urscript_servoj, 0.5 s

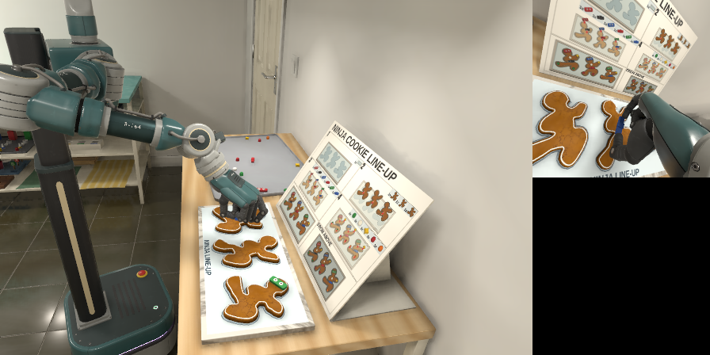R joints 76 126 -95 115 62 -43 49, 257 -596 80, 0 1 -100, 71 -70 -1, 18, tips 17 24 107, 17 69 108, 6 45 64, -10 42 58, -22 42 52. Torso joints 686. Base. Camera -67 -1187 554, 48 74 -46, 85 -52 5
servoj([1.3321, 2.2067, -1.6662, 2.0132, 1.0863, -0.7537, 0.8539])
rq_move(207)
set_thumb([0.017, 0.024, 0.107])
set_index([0.017, 0.069, 0.108])
set_middle([0.006, 0.045, 0.064])
set_ring([-0.010, 0.042, 0.058])
set_little([-0.022, 0.042, 0.052])
set_torso([0.686])
set_base([0.000, 0.000, 0.0000])

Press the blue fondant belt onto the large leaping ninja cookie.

servoj([1.3600, 2.1244, -1.6921, 1.6983, 1.0198, -0.9155, 1.1793])
rq_move(247)
set_thumb([0.017, 0.025, 0.105])
set_index([0.017, 0.065, 0.107])
set_ring([-0.010, 0.041, 0.058])
set_little([-0.021, 0.042, 0.052])
set_torso([0.688])
set_base([0.000, 0.000, 0.0001])
